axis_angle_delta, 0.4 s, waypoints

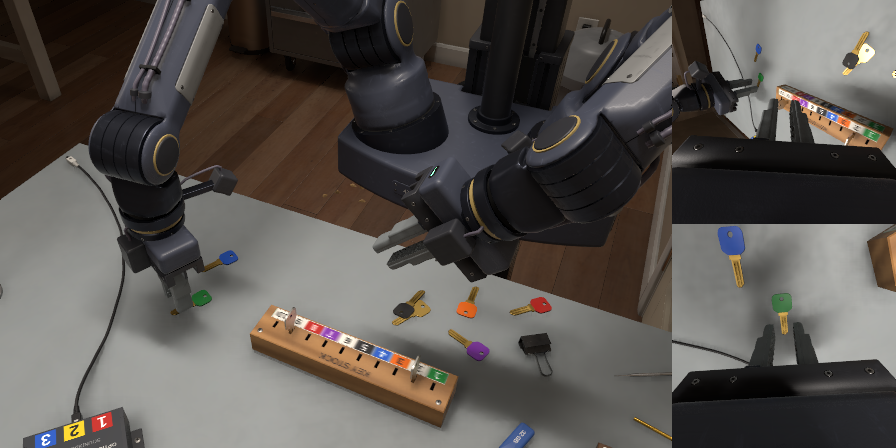R 553 -247 30, 0 0 -100, 44 90 0, 22. L 480 10 151, 0 -70 -71, 0 71 -70, 14. Camera 924 170 609, -66 -34 -67, -44 90 -1

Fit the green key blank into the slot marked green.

right position: 0.0 0.0 -0.3
left position: 0.0 0.0 0.0
